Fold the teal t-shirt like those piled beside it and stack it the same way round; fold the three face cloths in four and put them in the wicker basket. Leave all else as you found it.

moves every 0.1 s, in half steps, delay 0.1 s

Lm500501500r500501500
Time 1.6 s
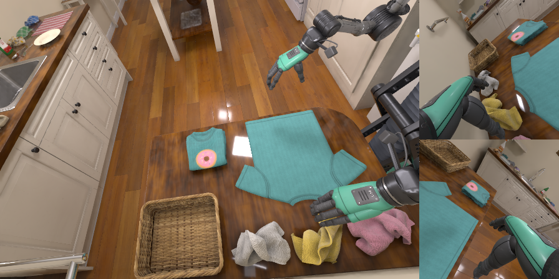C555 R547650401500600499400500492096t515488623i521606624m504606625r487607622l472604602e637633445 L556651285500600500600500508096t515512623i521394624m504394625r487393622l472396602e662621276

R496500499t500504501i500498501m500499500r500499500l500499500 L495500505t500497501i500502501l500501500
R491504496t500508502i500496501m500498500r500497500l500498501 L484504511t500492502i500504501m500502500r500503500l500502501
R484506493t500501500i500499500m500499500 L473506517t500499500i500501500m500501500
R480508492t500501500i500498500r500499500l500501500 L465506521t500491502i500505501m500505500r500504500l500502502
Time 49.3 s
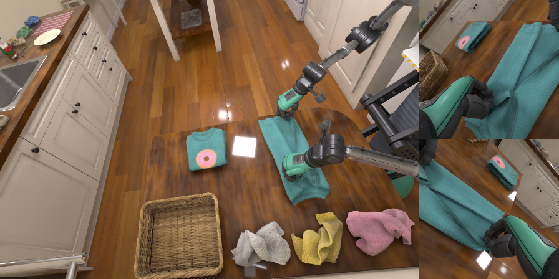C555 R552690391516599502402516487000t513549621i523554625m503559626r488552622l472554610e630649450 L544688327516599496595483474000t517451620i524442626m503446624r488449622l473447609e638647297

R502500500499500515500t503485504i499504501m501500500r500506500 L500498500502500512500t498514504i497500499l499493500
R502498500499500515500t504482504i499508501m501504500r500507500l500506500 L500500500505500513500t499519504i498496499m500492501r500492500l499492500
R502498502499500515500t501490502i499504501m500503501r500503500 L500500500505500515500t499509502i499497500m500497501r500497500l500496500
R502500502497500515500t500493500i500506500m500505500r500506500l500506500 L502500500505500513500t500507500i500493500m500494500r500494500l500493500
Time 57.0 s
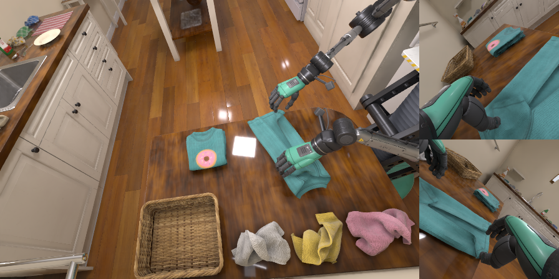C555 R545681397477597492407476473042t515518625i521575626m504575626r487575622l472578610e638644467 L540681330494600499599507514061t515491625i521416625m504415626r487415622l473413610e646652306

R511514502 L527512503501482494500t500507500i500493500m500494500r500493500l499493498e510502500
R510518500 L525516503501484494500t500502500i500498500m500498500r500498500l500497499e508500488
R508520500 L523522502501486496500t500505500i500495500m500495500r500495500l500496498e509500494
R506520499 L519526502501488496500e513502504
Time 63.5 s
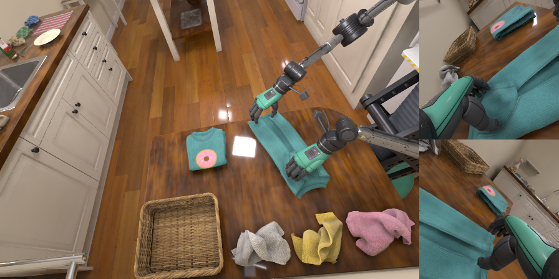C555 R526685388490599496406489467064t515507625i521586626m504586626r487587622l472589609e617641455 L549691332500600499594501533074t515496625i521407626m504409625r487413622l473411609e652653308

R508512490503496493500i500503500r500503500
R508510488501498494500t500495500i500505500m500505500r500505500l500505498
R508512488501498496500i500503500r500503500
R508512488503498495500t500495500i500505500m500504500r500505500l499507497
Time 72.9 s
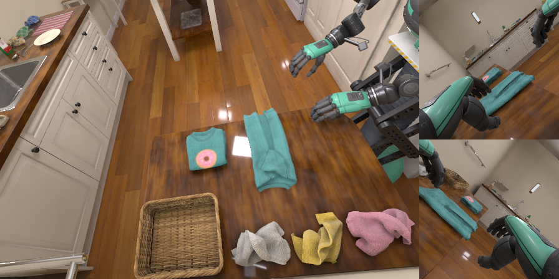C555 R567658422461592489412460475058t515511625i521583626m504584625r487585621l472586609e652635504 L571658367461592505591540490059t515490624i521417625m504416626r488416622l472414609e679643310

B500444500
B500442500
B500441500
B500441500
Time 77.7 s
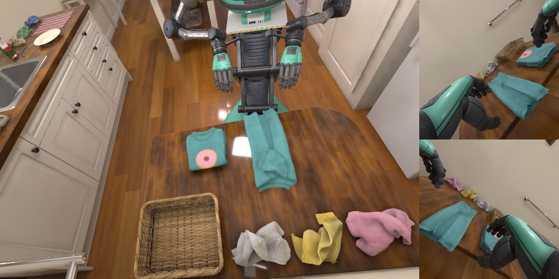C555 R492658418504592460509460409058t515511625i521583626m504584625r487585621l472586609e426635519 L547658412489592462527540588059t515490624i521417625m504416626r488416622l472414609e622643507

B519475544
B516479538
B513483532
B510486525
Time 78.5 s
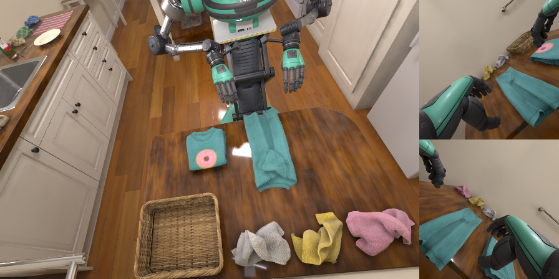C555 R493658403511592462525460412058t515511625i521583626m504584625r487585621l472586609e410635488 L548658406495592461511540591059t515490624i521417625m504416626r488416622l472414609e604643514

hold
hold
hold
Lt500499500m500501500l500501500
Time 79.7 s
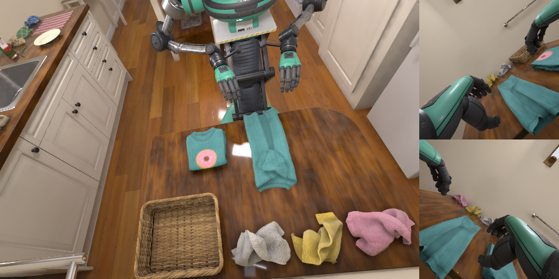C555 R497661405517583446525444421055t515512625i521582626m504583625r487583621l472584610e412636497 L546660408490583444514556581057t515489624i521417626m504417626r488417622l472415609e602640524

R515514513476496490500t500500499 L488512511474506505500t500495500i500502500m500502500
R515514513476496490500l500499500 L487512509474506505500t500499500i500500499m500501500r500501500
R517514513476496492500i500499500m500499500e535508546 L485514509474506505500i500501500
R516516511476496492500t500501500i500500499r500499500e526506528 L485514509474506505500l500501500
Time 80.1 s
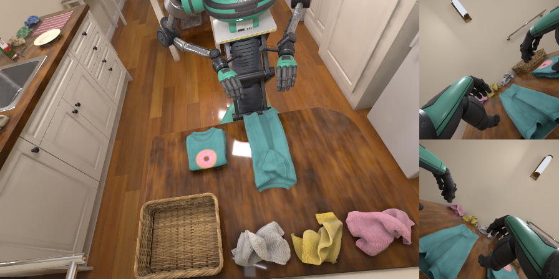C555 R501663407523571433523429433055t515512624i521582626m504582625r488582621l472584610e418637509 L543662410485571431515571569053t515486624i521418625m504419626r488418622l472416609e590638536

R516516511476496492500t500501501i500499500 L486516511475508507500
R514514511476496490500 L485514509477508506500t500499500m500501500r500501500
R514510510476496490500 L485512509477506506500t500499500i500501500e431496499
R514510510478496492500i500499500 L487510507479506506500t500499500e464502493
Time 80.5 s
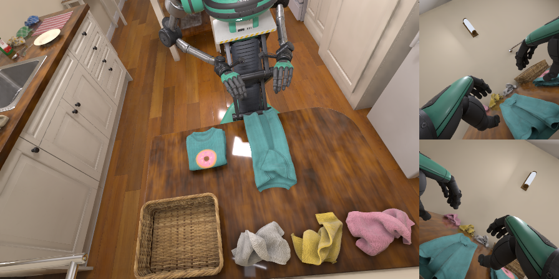C555 R504666410529557423520418447053t515513625i521581626m504581625r488582621l472583610e420638510 L539665412479557421515582555054t515487624i521419625m504419626r488418622l472417609e563636543

R514510508482496493500 L491510506481506506500t500501500e482506489
R514508508484496493500r500499500 L493508505483504505500t500501500e489506488
R509508506487496494500m500499500 L493508505485502505500t500501500e496508489
R507506505489498496500 L494506503489502504500t500499500
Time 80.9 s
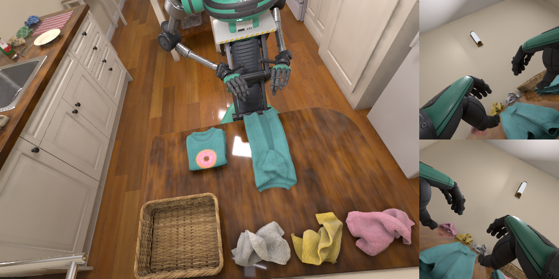C555 R507668411533545417516411458053t515513625i521581625m504581625r488581621l472583610e419640504 L537667413474545414513590543053t515487624i521419625m504419626r488419622l472417609e558637541

R503504504493500497500 Lt500499500
R502502502 L498500500498502500500
hold
hold
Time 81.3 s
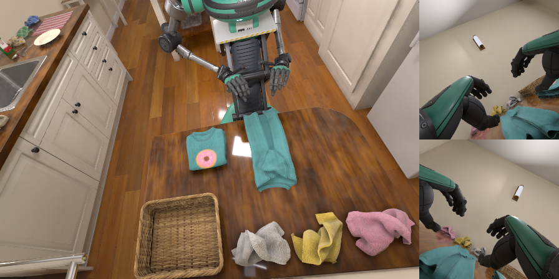C555 R508668412534541415515409462053t515513625i521581625m504580625r488581621l472583610e419641502 L537667413472541413512591539053t515487624i521419625m504419626r488419622l472417609e557637540

L500502500
R500510500e500510500 L500512500e502510500
R500530500e498526498 L500530500e502524498
R500544500e499540496 L500544500502500500500e500536498
R500546498e497542496 L500546498e500540498
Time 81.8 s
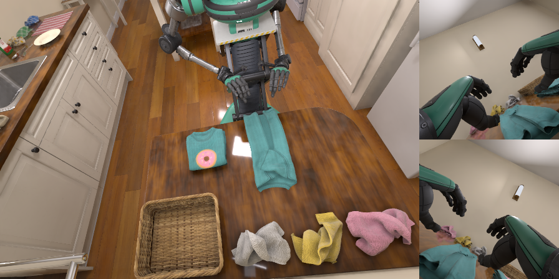C555 R508671412534541415515409462053t515513625i521581625m504580625r488581621l472583610e420643501 L537671413472541413513591539053t515487624i521419625m504419626r488419622l472417609e558640539

R500538498e498540498 L500538498e500538498
R500522500e496530499 L500522500498500500500e500528500
Re496512501
R500498500 L500496500
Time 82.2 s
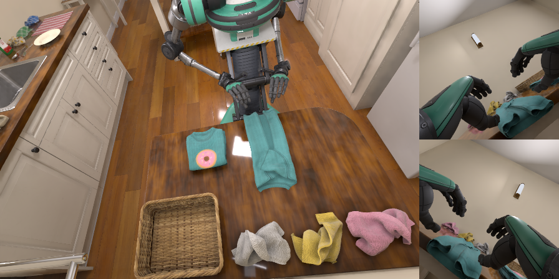C555 R508680412534541415515409462053t515513625i521581625m504580625r488581621l472583610e419651501 L537679413472541413513591539053t515487624i521419625m504419626r488419622l472417609e558647539

L500498500
hold
hold
R500502500502494502500 L500502498502504500500t500501500
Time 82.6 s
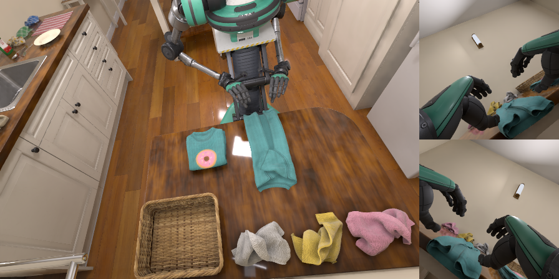C555 R508679412534541415515409462053t515513625i521581625m504580625r488581621l472583610e419651501 L537679413472541413513591539053t515487624i521419625m504419626r488419622l472417609e558647539

R500504500505488503500t500499500i500501500m500501500r500501500 L498504498504508499500i500499500m500499500r500499500l500499500e536508499
R502508498507482503500 L496506499506510497500
R504510497507480503500r500502500l500501500 L496510499507512497500t500501500e556510495
R502510498507480505500m500501500r500501500 L498512498507514497500e563512490
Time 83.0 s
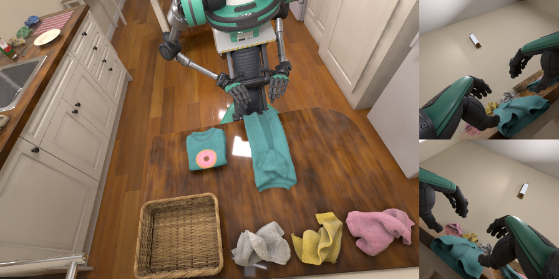C555 R508680412540544419519410461053t515513625i521581625m504581625r488581621l472583610e416650498 L536679413469543415515590540054t515487624i521419625m504419626r488418622l472416609e563649539

R502512498507480505500t500499500i500501500m500501500r500501500l500502500 L498512498508514498500t500502500i500499500m500499500r500499500l500499500e562512486
R504516497507482503500r500501500 L498516498508512498500e552510486
R504518497505484503500t500498500i500501500m500501500 L495518497506510497500i500499500m500499500r500499500l500499500e542508484
R502522498503490504500 L495522497504506497500i500499500e526508485
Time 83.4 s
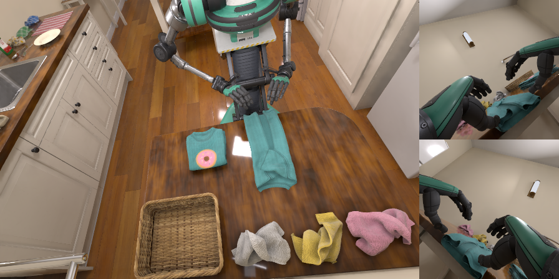C555 R509683412550548428527413460055t515512625i521582625m504582625r488582621l472585610e411647493 L535683413461548421521588544056t515489624i521418625m504418626r488417622l472415609e576651536

R502526498 L498526498e512508488
R502532498 L498532498500502500500e507510484
R504536497 L498536498e509510482
R501536496 L499538496e510510480
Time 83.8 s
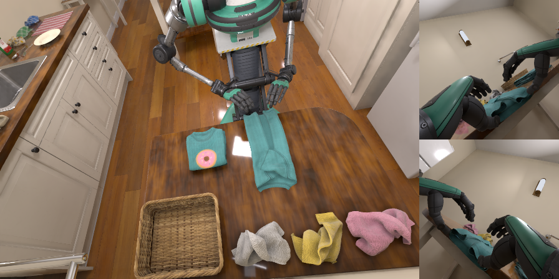C555 R510689411552550431530413460057t515511625i521582625m504582625r487583621l472586610e411648489 L534688412460550423523587544057t515489624i521417625m504418626r488417622l472415609e579653533

R501534494 L499534496e511510482
R500522492 L499522494e509508484
R502512491 L499512494e508506488
R504504489 L500504490e506506489
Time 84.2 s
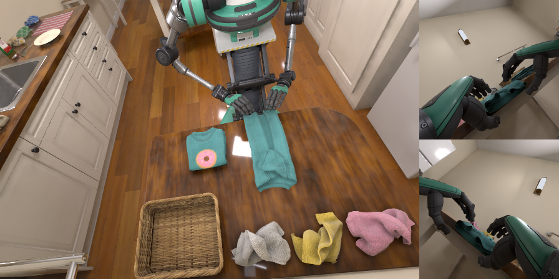C555 R510696410552550431530413460057t515511625i521582625m504582625r487583621l472586610e414650487 L534695411459550423523587544057t515489624i521417625m504418626r488417622l472415609e581655529

R504502487 L499502486e502508489
R501500484 L499500484e500508488
R501500482 L499500482e499508486
R502500481 L499500482e501506485
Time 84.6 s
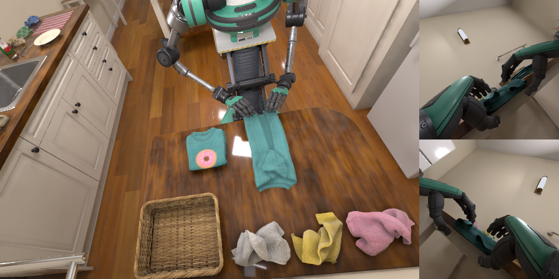C555 R511696407552550431530413460057t515511625i521582625m504582625r487583621l472586610e415651486 L534696409459550423523587544057t515489624i521417625m504418626r488417622l472415609e582657526

R503500483 L499500484
R503500483 L499500486
R502500487 L498500488
R500498492
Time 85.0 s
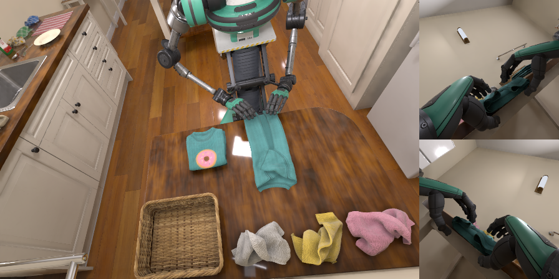C555 R511697403552550431531413460057t515511625i521582625m504582625r487583621l472586610e416652484 L534696405459550423523587544057t515489624i521417625m504418626r488417622l472415609e582658523

hold
hold
hold
R500500502t500501500i500499500m500499500r500496500l500496500 Lt500498500i500501500m500501500r500502500l500503500
R498500502t500507500i500496500m500498500r500494500l500493500 L502498502t501491500i500504500m500503500r500505500l500505500
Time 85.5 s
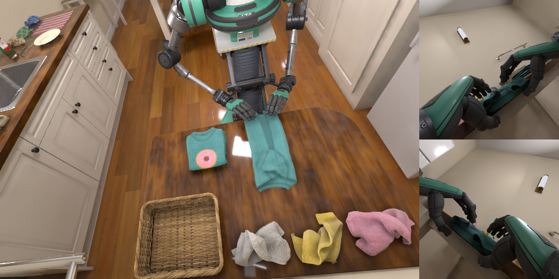C555 R511696402552550431530413460057t515511625i521582625m504582625r487583621l472586610e416652483 L533696404459550423523587544057t515489624i521417625m504418626r488417622l472415609e582658523

R498498502t500502500i500498500r500498500l500500499 Lt500495500i500505500m500505500
R498498502t500504500i500495500m500495500r500496500l500497500 L503498504t500491499i500505499m500503499r500505500l500505500
R498498502t500504500i500495500m500495500l500497500 Lt499500500i500502500m500502500r500502500l500502500
R498498502m500495500r500495500l500495500 L502498502t500497500i500505500m500505500r500505500l500505500
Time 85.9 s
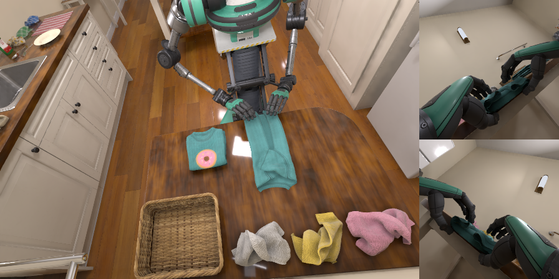C555 R511696403552550431530413460051t515514625i521579625m504580625r487579621l472582609e416652484 L534696405459550423523587544046t515483624i521422625m504422625r488422622l472420609e582658523

R498498502t500504500i500495500m500495500r500496500l500496500 L502498502t500498500
R498498502t500505500i500495500m500495500r500495500l500496500 Lt500496500i500505500m500505500r500506500l500505500
R498498502t500505500i500495500m500495500r500496500l500495500 L501498504t500496500i500505500m500505500l500504500
R498498502t500506500i500495500m500495500r500495500l500495500 Lt500494499m500502499r500505500l500505500
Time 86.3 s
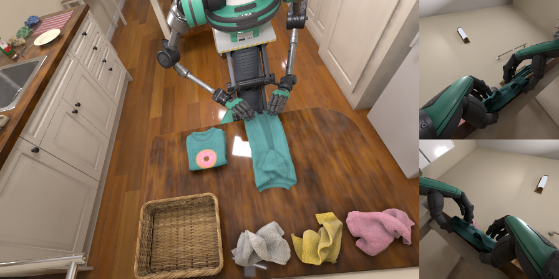C555 R510696403552550431530413460039t515519625i521573625m504573625r488573621l472576609e416651484 L534695405459550423523587544038t515479624i521427625m504426625r488427622l472425609e583658524

R498500502500498498500t500506500i500496500m500496500r500496500l500496500 L503498504t502480495i500511498m500506498r500505500l500505500
R498500502t500508498i500496499m500498499r500494500l500494500 Lt503467488i499517495m500510497r500505500l500505500
R498498502500500500500t500503500i500498500m500498500r500499500l500498500 L502498502t503468487i499518494m500511497
R498498502t500507498i500496499m500498499r500495500l500494500 L500498502i500513496m500509498r500504500l500504500
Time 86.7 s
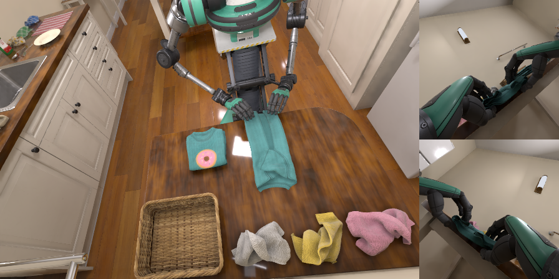C555 R510696404553550431530413461027t515526625i521567625m504568625r488568621l472570609e415651484 L534695406459550423523587544011t516461620i521438623m504433624r488433622l472431609e583657524

R496498503t501519494i500490497m500494498 L501498504t502485493i500513496m500507498r500505500l500505500
Rt503532487i500483495m500491497r500495500 Lt502484493i500514496m500507499r500505500l500505500
R498498502t504530486i499484494m500491497 L503500504i499515495m501507499r500505500l500504500
Rt502518492i499490497m500494499r500497500l500498500 Lt502482491i499517494m501508498r500504499l500504500
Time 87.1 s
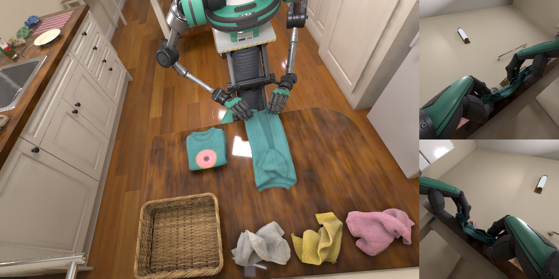C555 R510696405553550431530413460003t517542620i521558623m504563623r488563621l472565609e414651484 L535695406459550423523587544000t517454618i521439624m504439623r488438622l472436609e583657525

R498500500t502519490i499487495m500494498l500497500 L502498502t502481491i499518494m501509498r500504499l500504500
R498500502t503521489i500485495m500493498r500497500 L502498502t502481490i500519493m500509497r500504499
R498498502t503522488i500483494m500492498r500497500l501497500 Lt502480490r500504500l500502500
R498498502t502516493i500487496m500494499 L502498502t502479489i499520492m500510496r500504500l500502500
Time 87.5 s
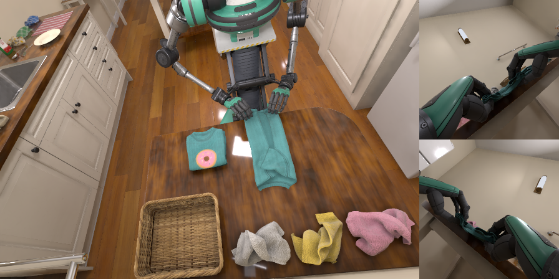C555 R509695405553550431530413460001t516544620i520560624m504561623r488560621l472562609e414650484 L535694407459550423523587544000t517454619i521439625m504441625r487441622l472441609e584657525

Rt501510497i500491498m500496500r500498500l500497500
Rt500506498i500493498m500497499r500498500 Lt502478488i498521492l500502500
Rt500507498i500492498r500497500l500497500 L500500500r500502500
Rt500508497i499491498m500496499 Lm501510496l500502500
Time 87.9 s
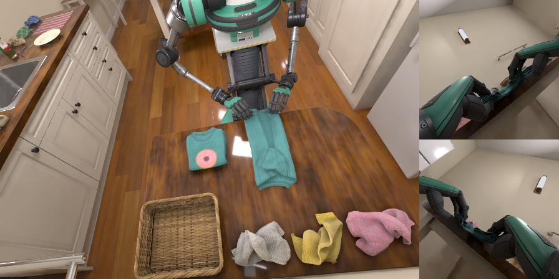C555 R509695405553550431530413460001t517543621i521559625m504559624r488557622l472558609e414650484 L535694407459550423523587544000t517454620i520439625m504441625r487444622l472443609e584656526

Lt502477488r500502500
Li499522491
Rt500510497i500491497r500498500l500499500 Lm500511495r500502499
Rm501496499 Lt502476487r500502499l500501500
Rl500499500 Lr500503499
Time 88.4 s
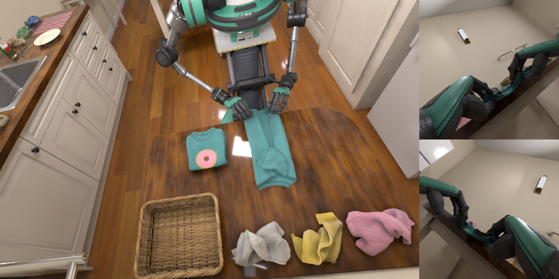C555 R509695405553550431530413460001t516542622i521558625m504559625r487555622l473556609e414650484 L535694407459550423523587544000t519454621i526440626m504442625r487446622l472445609e584656526

Rt500511496m500495498r500498500l500499500
Ri499490497m500495498l500499500 Lt500475486m501511495
Rl500499500
R500492500502500500500 L500492500504498499500
R500484498506500501500t500512495m500495498l500499500 L500482498506498501500
R499476496508500500500 L502476498506500501500m500511495
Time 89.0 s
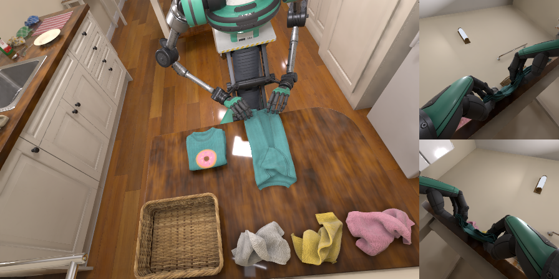C555 R509695405553550431530413460001t516542623i521558626m504558625r487553622l472555609e414650485 L535694407460551424523586545000t520454621i526440626m505442625r487447622l472446609e584656526

R499470496508500500500 L501472496508500500500l500501500
R501468494508500500500r500499500 L501470494510500500500i493522491
R500466492508500500500e496496519 L500466492510500500500
R500464490510500500500e498498523 L502464489510500500500
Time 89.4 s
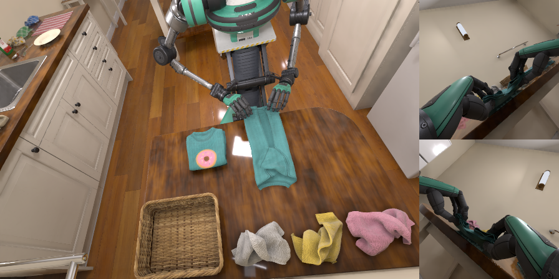C555 R509689404553555435531416455001t516542623i521558626m504558625r487553622l472554609e411648486 L535688406460555427523583550000t519454621i524440626m504443625r487448621l472446609e588655527

R500464490512502500500e501498524 L502462487510500500500t503475486i503524490
R501462485513502502500e507502527 L501462485513500502500m501509496
R501464485515500501500e519510537 L501464484513500502500r500501500
R499470486513500502500e528518541 L501468484510500500500t500475486l501501500
